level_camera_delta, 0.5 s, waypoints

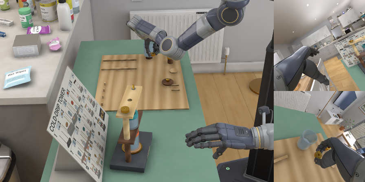R 54 938 1826, 0 100 -1, 80 0 60, 22, tips 15 28 124, 24 64 125, 6 66 125, -10 42 56, -22 41 51. L 166 724 818, -71 69 12, 70 71 9, 96, tips 15 12 123, 21 -106 124, 4 -106 125, -13 -107 122, -28 -104 102. Base. Camera 1013, -2 54 84, 100 3 0

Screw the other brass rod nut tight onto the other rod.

R488466413500425500485t501512497i499494498m500494498r500501499l501499501 L500501499 B500500500
